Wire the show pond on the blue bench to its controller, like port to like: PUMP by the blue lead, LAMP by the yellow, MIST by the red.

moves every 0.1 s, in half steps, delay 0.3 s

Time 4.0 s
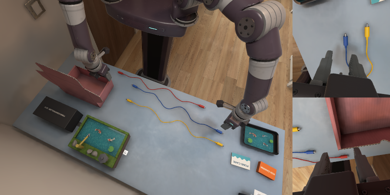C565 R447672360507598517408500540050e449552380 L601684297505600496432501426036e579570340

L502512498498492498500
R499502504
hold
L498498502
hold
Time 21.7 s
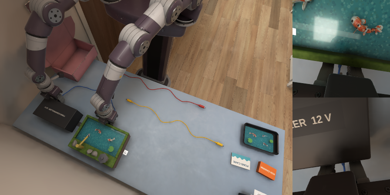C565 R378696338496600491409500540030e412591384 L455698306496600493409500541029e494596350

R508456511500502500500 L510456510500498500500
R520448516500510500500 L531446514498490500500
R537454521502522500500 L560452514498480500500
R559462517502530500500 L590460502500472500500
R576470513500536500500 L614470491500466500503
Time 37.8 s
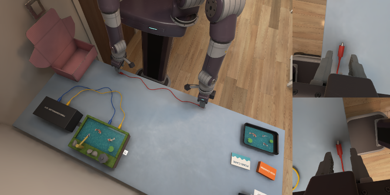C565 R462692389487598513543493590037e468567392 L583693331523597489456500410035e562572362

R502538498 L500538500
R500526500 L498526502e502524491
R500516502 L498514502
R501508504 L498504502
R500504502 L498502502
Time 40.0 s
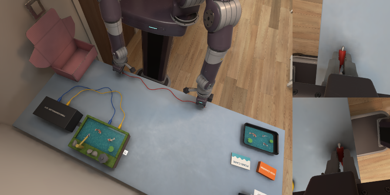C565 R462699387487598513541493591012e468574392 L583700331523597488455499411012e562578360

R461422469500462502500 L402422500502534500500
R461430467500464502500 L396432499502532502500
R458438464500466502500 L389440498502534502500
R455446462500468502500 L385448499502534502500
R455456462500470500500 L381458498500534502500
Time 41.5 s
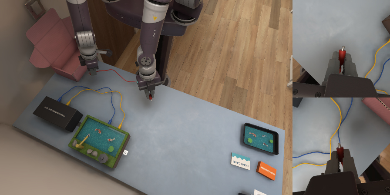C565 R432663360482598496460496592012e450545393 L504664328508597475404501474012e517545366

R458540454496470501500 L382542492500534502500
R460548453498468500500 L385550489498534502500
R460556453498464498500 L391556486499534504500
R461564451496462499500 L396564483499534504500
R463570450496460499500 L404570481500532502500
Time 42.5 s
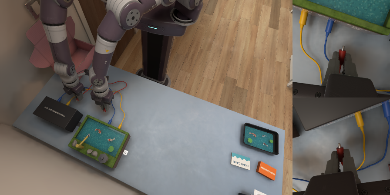C565 R410688336490598485415499553012e431572378 L448689321493597476405501531012e486578361

R502502498
hold
hold
hold
hold
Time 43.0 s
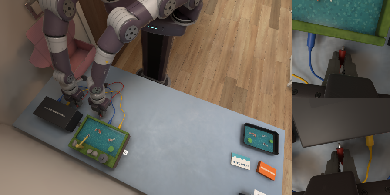C565 R407695331492598483409500541012e429581377 L442697317490597477408500540012e484588359

R504498499 L504498501
R506498499
hold
hold
hold
R499496494 L500498492500502500500
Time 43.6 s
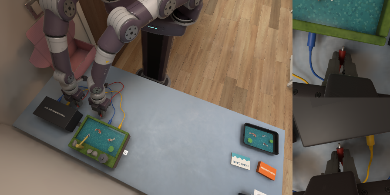C565 R408695331492598483409500541012e429581376 L443697317490597477408500540012e485588359

R495496487 L499496484502504500500
R494498481 L496496480
R494498481 L494498481
R494498481498498500500 L494500481
R491496477 L494498479
R491496475 L491496477
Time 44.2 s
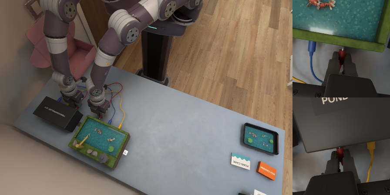C565 R406695328492598483409500542012e429584376 L442696314490597478409500541012e485591358

R490496473 L491496475496500503500
hold
hold
L494496483
hold
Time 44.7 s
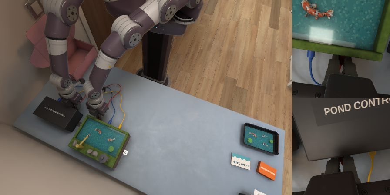C565 R405695326493598484409500541012e429587376 L441697313491597480409500542012e486595357

hold
R501498494 L499498496
R505498503 L505498503
R506498507 L505498505
hold
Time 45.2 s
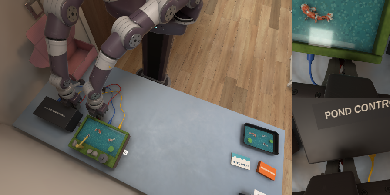C565 R405696326493598484409500541012e429587376 L441697312490597479409500542012e486596357

L505498505
hold
hold
R505498505502500498518 L505498505500500500518
hold
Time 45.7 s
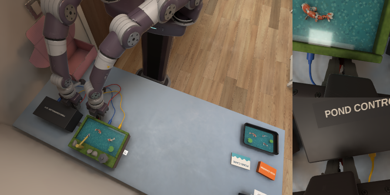C565 R405696326492598482409500541012e429584376 L441697312489597477409500541012e486592357

R502496502500500500500
L502496502
R503486504 L503486504
R506466507 L506466507
R509448523502500500503 L513450516504500499511
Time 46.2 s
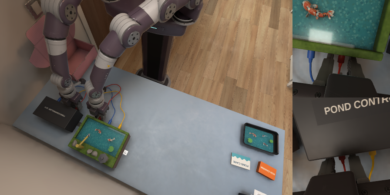C565 R406696326492598482409500541030e429585376 L441697312489597477409500541030e486592358

R512440547509500496500 L526444525507500496500
R511440573515500493505 L545442530511500494527
R506444599519500492500 L569446527513500493500
R499448616521500492505 L586448519513500493540
R497456625523498491500 L595456513511500496540
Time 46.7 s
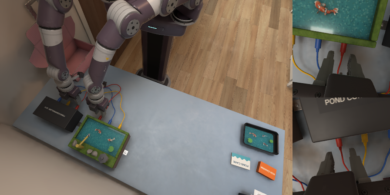C565 R407685333494599486409500541038e429574378 L444687316491598480409500542030e486581358

R496466629524498489505 L598462508505498497538
R492474630524498489500 L601468504
R490480631525500491500 L600472500498500500505
R489486633525500491500 L601474496492500502500
R492496622521500492500 L593476495488500502500
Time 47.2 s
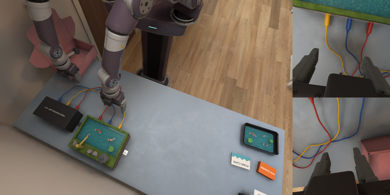C565 R406674363502600503408501540048e424557388 L466675319494599487409499541089e495561355

R493506604519498492500 L581480496488500502500
R495516575515498495503 L560486496493500504500
R497524546512500498500 L544490497495500503500
R499522523508500498500 L528494498496498501500
hold
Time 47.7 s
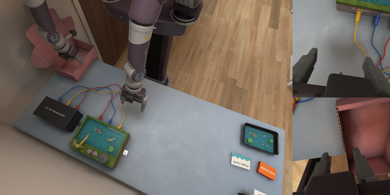C565 R404674392509598520408501539048e416552398 L488670318490597480409500542094e509550354

R501502504
hold
hold
hold
hold
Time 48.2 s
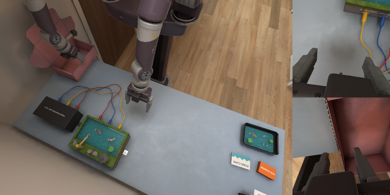C565 R403677396511597524408500539051e413556398 L493669318490597477409500541094e514549355

R502516502
R502538502
R502554502
R502558500
R502548500
R502534502
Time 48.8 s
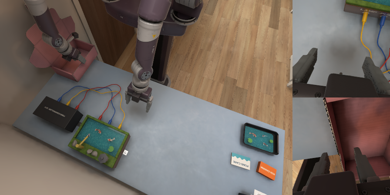C565 R403683396511596524408500539051e412560397 L493669318490597477409500541094e514549355

R503516504
hold
hold
R502498500500500502460
R502498500500500502460
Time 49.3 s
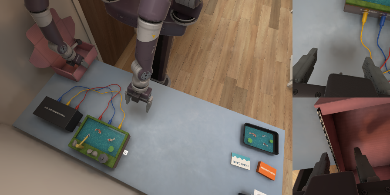C565 R403692396511596524408500539051e410570395 L493669318490597477409500541094e514549355

R502498502500500500464
hold
R500498502
hold
hold
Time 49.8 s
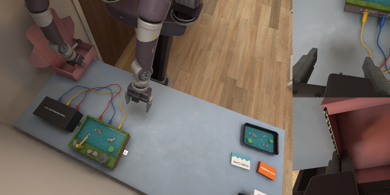C565 R403692396510597524408500539007e410570395 L493669318490597478409500541094e514549355

hold
R502488500
R502474500
R504454499500496500500
R506444499500492500500
R513450495500480500500
R521466492500470500500
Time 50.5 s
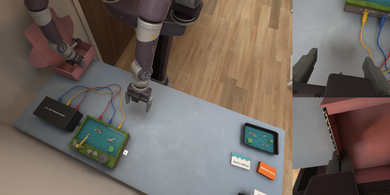C565 R403690396510597524408500539007e411568395 L493669318490597478409500541094e514549355

R525480491500464502500
R525490491502464502500
R524496489502464500500
R524498489500464500500
R522498489498464500500
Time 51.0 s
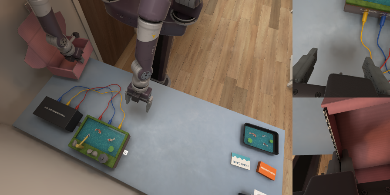C565 R407680394505597525402500520007e417558395 L493669318490597478409500541094e514549355

R522498489500464500500
R524498489500464500500
R524498489500464500500
R524498489500464500500
R524496489500464500500
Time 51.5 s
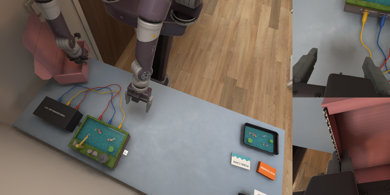C565 R413680391496597526401500483007e426557390 L493669318490597478409500541094e514549355

R524496489498464500500
R524498489498464500500
R524498487500464500500
R524498487500464502500
R524498487500464500500
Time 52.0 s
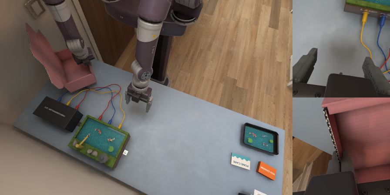C565 R419680387488597522413500451007e434556387 L493669318490597478409500541094e514549355

R524498487498464500500
R524500489498464500500
R524500487498464500500
R524506487500464500500
R522514487500466500500
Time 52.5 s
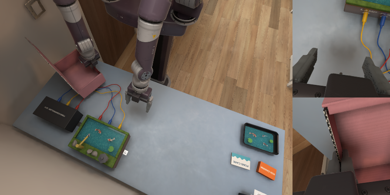C565 R425680384481597518431500428007e440556386 L493669318490597478409500541094e514549355

R519530492500474500500e515530485 Le500502500
R513540495498482500500
R505540497
R502530500
R500514502
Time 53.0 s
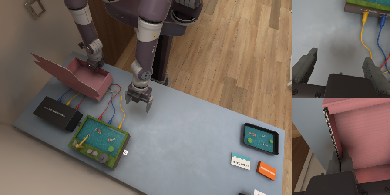C565 R430684381477597512456501410007e447560385 L493669318490597478409500541094e514549355

hold
hold
R500500502500498500500
hold
R502498502500498500540
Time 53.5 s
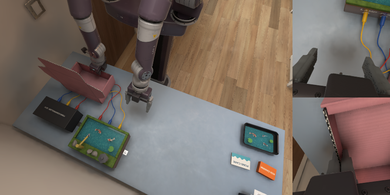C565 R431690380476597510459500409007e448566384 L493669318490597478409500541094e514549355

R502498502500500500540
R500498502500500500525
hold
R500488502
R500468502
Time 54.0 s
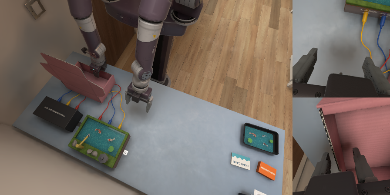C565 R431690380476597510460500408050e448566384 L493669318490597478409500541094e514549355

R500442502
R500422502
R504414509502500500528
R508416521
R515428536502500500536
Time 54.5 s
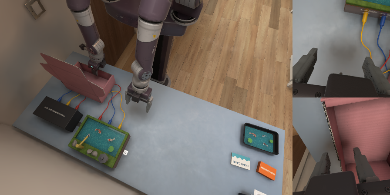C565 R431682380476597510460499408050e448560386 L493669318490597478409500541094e514549355

R520440547
R521456551
R517472541
R512484526
R505492513
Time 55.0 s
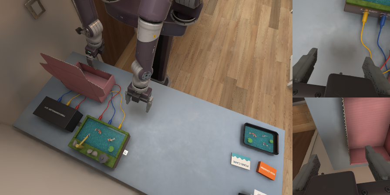C565 R435662388476597510460499408094e452539396 L493669318490597478409500541094e514549355

hold
hold
hold
hold
hold
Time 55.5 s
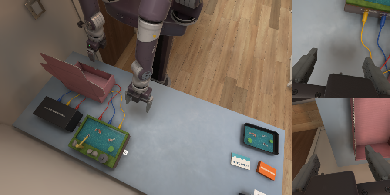C565 R436660391476597511460500408094e453537398 L493669318490597478409500541094e514549355

R501500504
hold
hold
hold
hold
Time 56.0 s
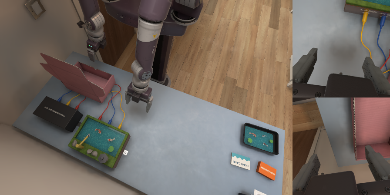C565 R436660392476597511460500408094e453537398 L493669318490597478409500541094e514549355

hold
hold
hold
hold
hold
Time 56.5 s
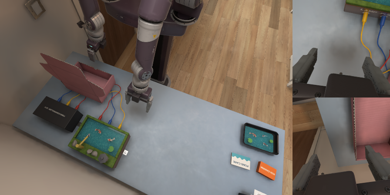C565 R436660392476597511460500408094e453537398 L493669318490597478409500541094e514549355

done
